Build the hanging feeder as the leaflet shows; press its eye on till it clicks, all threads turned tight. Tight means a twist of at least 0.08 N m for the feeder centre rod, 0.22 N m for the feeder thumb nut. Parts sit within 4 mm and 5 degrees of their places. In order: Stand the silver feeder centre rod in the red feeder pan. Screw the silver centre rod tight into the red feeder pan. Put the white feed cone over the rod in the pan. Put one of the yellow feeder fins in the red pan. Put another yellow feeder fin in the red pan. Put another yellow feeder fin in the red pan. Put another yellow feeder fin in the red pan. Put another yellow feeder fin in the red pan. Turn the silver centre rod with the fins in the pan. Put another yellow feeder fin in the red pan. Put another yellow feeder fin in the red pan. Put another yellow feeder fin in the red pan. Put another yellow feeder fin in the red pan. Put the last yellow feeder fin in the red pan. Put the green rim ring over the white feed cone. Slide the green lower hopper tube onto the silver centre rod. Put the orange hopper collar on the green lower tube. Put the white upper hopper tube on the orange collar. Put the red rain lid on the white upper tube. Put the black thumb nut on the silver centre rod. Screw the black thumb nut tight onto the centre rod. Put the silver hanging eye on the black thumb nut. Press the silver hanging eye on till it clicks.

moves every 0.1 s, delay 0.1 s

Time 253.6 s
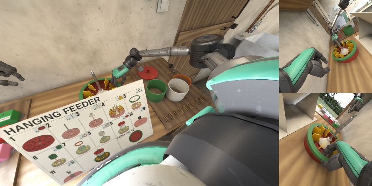C554 R473618357483598492414481452013t515531624i524560625m505560625r489543556l478542551e565546333 L386573315524595522430533437005t515467625i516439626m506456575r490460566l478461560e386542216 E469550

Rt503521493m500490495
R500501500
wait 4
R500501498
R501501497
R501501497501500499500
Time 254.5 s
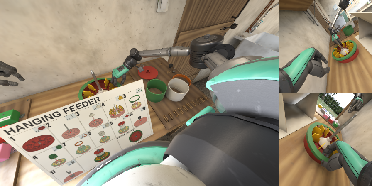C554 R473618357483598492414481452013t515531624i524559625m506560624r489543556l478542551e565546333 L386573315524595522430533437005t515467625i516439626m506456575r490460566l478461560e386542216 E469550

R500500499502500498500t502521493i498489496
R500500499503500498500
R500500499503500498500
R500500499502500498500
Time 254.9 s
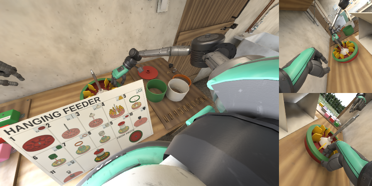C554 R473618356486599495414486451013t515531624i524560625m506560624r489543556l478542551e565544334 L386573315524595522430533437005t515467625i516439626m506456575r490460566l478461560e386542216 E469550

R500500500502500498500
hold
R500500500501500500500
hold
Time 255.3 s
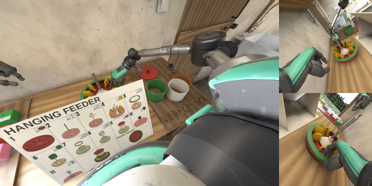C554 R473618356489599498414489451013t515531624i524559625m506560624r489543556l478542551e565544334 L386573315524595522430533437005t515467625i516439626m506456575r490460566l478461560e386542216 E469550

hold
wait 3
R500500500500499500500t501511497i499494498m500495498
R499501501500498500500t500499500i500499500m500499500
R499501501500498500500i500501500m500501500
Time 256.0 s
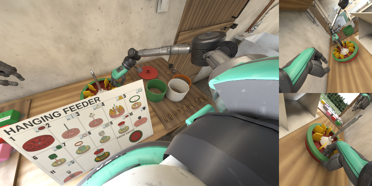C554 R473618356488599498414489450015t515530624i525560625m506560625r489543556l478542551e565544334 L386573315524595522430533437005t515467625i516439626m506456575r490460566l478461560e386542216 E469550

R499498501500498500500t500499500i500502500m500502500
R500488501t500499500i500502500m500503500
R503476501500498500500t500498500i500503500m500503500e504488501
R519472500499495501500t500496500i500506500m500505500r500498504l500499503e516486498
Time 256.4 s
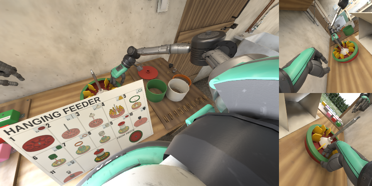C554 R474614357489599498416489447020t514528624i525563626m506563625r489543556l478542551e565542334 L386573315524595522430533437005t515467625i516439626m506456575r490460566l478461560e386542215 E469550

R536474500498492502500t500498500i499505500e526489495
R547477500498491502500r500498507l501498506
R551480499497491501500r500500504l501499504
R551481500497488501500m500501501r500500504l500500503
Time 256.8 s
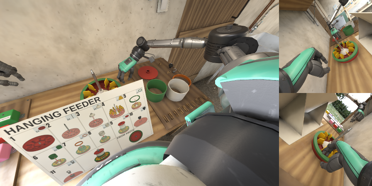C554 R492603356486599494423485438026t514526624i524567626m506567625r490541562l478539556e579538330 L386573315524595522430533437005t515467625i516439626m506456575r490460566l478461560e386542216 E469550

R551482501496485501500l500500502
R552486502495483501500r500500502
R554492503495483501500r500500502e511497494
R555495503496486501500l501500501e512497494
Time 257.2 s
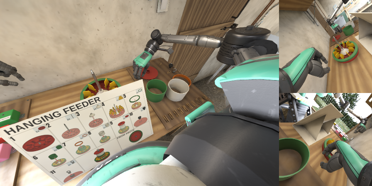C554 R515597357486598485440480422027t514526624i524567626m506568626r490541565l478539558e587537327 L386574315524595522430533437005t515467625i516439626m506456575r490460566l478461560e386543216 E469550

R554497503497490500500r500499501e515498491
R550501502498492500500l501500501e513500492
R544503502498494500500
R531507501498496499500
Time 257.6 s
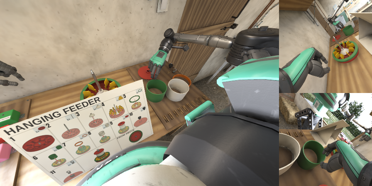C554 R536597358487597480451476416027t514526624i524567626m506568626r490540566l479539559e593537323 L386574316524595522430533437005t515467625i516439626m506456575r490460566l478461560e386543216 E469550

R518510500499497499500
R507507500
hold
R500500500
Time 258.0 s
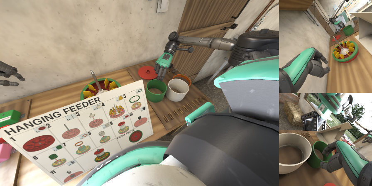C554 R541600358488597479453476415027t514526624i524567626m506568626r490540566l479539559e593537322 L386574316524595522430533437005t515467625i516439626m506456575r490460566l478461560e386543216 E469550

hold
hold
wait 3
R501507500
R501515500
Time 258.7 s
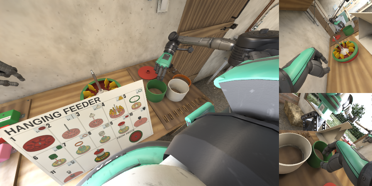C554 R541601358488597479453476415027t514526624i524567626m506568626r490540566l479539559e593538323 L386574316524595522430533437005t515467625i516439626m506456575r490460566l478461560e386543216 E469550

R501517499
R500515500
R500509500
hold
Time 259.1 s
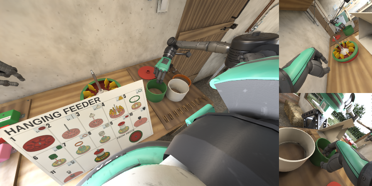C554 R541608358488597479453476415027t514526624i524567626m506568626r490540566l479539559e592540323 L386574316524595522430533437005t515467625i516439626m506456575r490460566l478461560e386543216 E469550

hold
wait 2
R500500500500499500500t501503500i500496500m500496500
R499500501500497500500t501505500i500494500m500494500
R498500501499496500500i500494500m500494500
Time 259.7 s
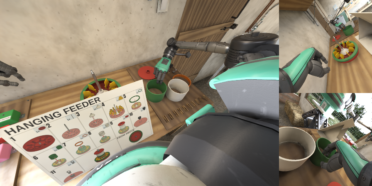C554 R541608358488597479454476414021t515528624i524564626m506565626r490540566l479539559e591540324 L386574316524595522430533437005t515467625i516439626m506456575r490460566l478461560e386543216 E469550

R498500501500497500500t500504500i500494499m500494499
R498500500500497500500t500504500i500494499m500494499
R498499500500496501500t500504500i500495500m500494500
R499499501500496500500t500504500i500496500m500495500
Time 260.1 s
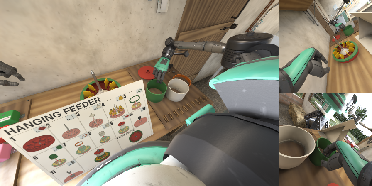C554 R540608359489597478459475412008t515533624i524557625m506557625r490540566l479539559e589540325 L386574316524595522430533437005t515467625i516439626m506456575r490460566l478461560e386543216 E469550

R499500501500497500500t500504500i500496500m500495500
R498500501500497500500t500504500i500495500m500495500
R498498501500497500500t500504500i500495500
R499488500t500504499i499498499m500498499
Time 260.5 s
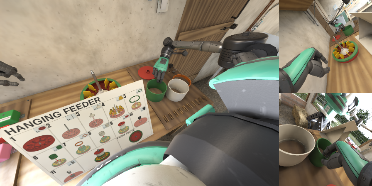C554 R539607359490597477463475410001t515536625i524553626m506552626r490540566l479539559e587540326 L386574316524595522430533437005t515467625i516439626m506456575r490460566l478461560e386543216 E469550

R499478500500501500500t501514495i498495497m499495496r500500498l500500498
R494468498499508501500t502523490i497491495m499491494r500500497
R488462496499515501500t503524489i497489495m499488493l501500497e518487489
R478460493498519501500i497487495m499486493r500500497e518487488
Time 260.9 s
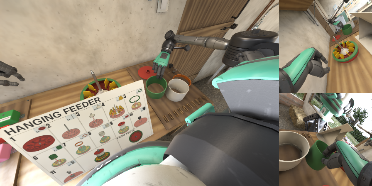C554 R537595358487597478454475415000t515540623i523553625m506553625r490540563l479539557e592536323 L386574316524595522430533437005t515467625i516439626m506456575r490460566l478461560e386543216 E469550

R469461491498520502500t503521491r500500497l501501498
R463464490498518502500l500500498
R461466490499516502500i498487494m500488493r500500497l500500498
R460467491499514502500
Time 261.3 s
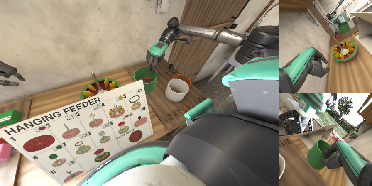C554 R521579354480596481433472431000t516539624i523553625m506552625r490540560l479540554e597534320 L386574316524595522430533437005t515467625i516439626m506456575r490460566l478461560e386543216 E469550

R460466492499512503500t502522490r500501497l500501498
R460466493499509503500
R460466495500508502500e489490509
R460466496500507501500i498489495m496488493r500501498l500501498
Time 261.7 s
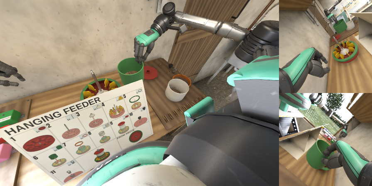C554 R504564351475595483424470442000t517539624i523552625m509551625r490541558l478541552e594530322 L386573316524595522430533437005t515467625i516439626m506456575r490460566l478461560e386542216 E469550

R459466497499506501500
R457468497499506502500
R456473497500507502500r500502499
R454479497500508502500e476488510
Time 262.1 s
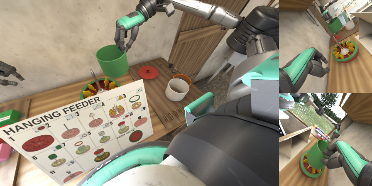C554 R485550349472595485420468450000t516539624i524553625m503552625r490542556l478542551e584525327 L386573315524595522430533437005t515467625i516439626m506456575r490460566l478461560e386542215 E469550

R453489496500509502500e477489509
R460510496500508501500
R470530497501506501500
R481545499
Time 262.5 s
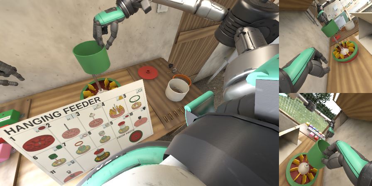C554 R467554348470595488415468459000t516539624i524553625m503551625r490543556l478542551e576524331 L386573315524595522430533437005t515467625i516439626m506456575r490460566l478461560e386542216 E469550

R489551500500501501500e494518504
R494553500t501522490e495518503
R496551500e496517502
R497545499e497515501
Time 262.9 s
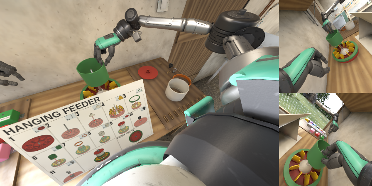C554 R463576348469594488414467460000t515539624i524553625m503551625r490543556l478542551e572532332 L386573315524595522430533437005t515467625i516439626m506456575r490460566l478461560e386542215 E469550

R498537499
R499526499
R500516500
R501507500t500522491
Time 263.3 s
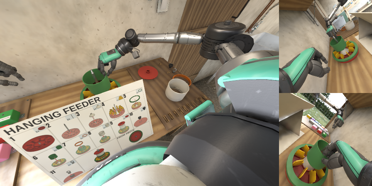C554 R462588348469594488415467460000t515539624i524552625m503551625r490543556l478542551e571537333 L386573315524595522430533437005t515467625i516439626m506456575r490460566l478461560e386542216 E469550

hold
hold
hold
hold
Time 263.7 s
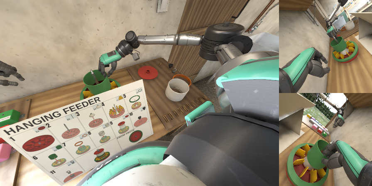C554 R462589348469594488415467460000t515539624i524552625m503551625r490543556l478542551e571537333 L386573315524595522430533437005t515467625i516439626m506456575r490460566l478461560e386542216 E469550

hold
hold
hold
R501506497499500503500t499523490i497488495m502487492
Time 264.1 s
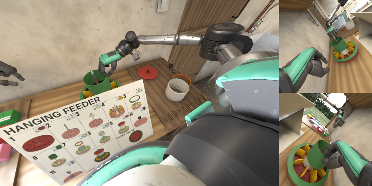C554 R463589348469594488415467460000t515539624i524552625m503551625r490543556l478542551e571537333 L386573315524595522430533437005t515467625i516439626m506456575r490460566l478461560e386542216 E469550

R501514495498500505500
R501519496
R500520498
R500518499500500501500
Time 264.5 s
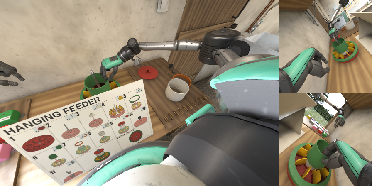C554 R462597346465593487416463460000t515539624i523552625m504551625r490543556l478542551e572542332 L386573315524595522430533437005t515467625i516439626m506456575r490460566l478461560e386542216 E469550

R500513500
R500507500
hold
hold
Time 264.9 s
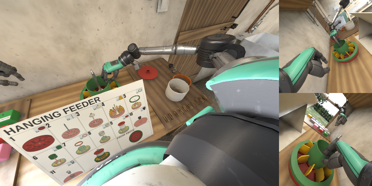C554 R462600347465593487416462460000t515539624i523552625m504551625r490543556l478542551e571544332 L386573315524595522430533437005t515467625i516439626m506456575r490460566l478461560e386542216 E469550

hold
hold
hold
hold
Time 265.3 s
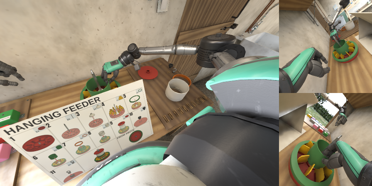C554 R462600347465593487416462460000t515539624i523552625m504551625r490543556l478542551e571544332 L386573315524595522430533437005t515467625i516439626m506456575r490460566l478461560e386542216 E469550

hold
hold
R500500501500499500500t499512496i498494497m501493496
R500500501500497500500t500499500i500499500m500499500
R499500501500496500500i500501500m500501500
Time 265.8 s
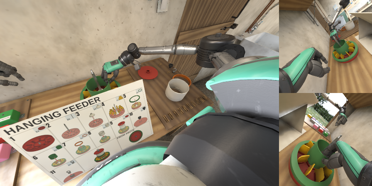C554 R462600347465593486417462459000t515538624i523553625m504552625r490543556l478542551e571545332 L386573315524595522430533437005t515467625i516439626m506456575r490460566l478461560e386542216 E469550

R499500501500496500500t500499500i500501500m499502500
R499500502500497500500t500498500i500502500
R499498502500497500500t500497500i500502500m499502500
R500488501t500491500i500510500m500510500r500498504l500499503
